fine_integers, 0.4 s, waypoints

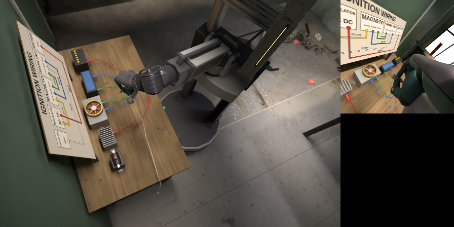R 561 -179 1198, 5 -10 -99, 1 -99 10, 0, tips 18 38 104, 19 57 104, 7 33 70, -8 29 64, -17 31 56. Base. Camera 847 199 2019, -39 -18 -91, -66 74 14
56135,-17886,119828,30364,199,828,0,1789,3813,10389,1920,5735,10353,680,3252,6964,-778,2891,6399,-1692,3088,5622,0,0,0

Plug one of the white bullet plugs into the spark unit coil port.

53361,-24272,112082,31156,-1633,659,0,1901,5523,9088,2224,4246,9320,678,3261,6958,-807,2912,6278,-1672,3095,5747,12,4,-1
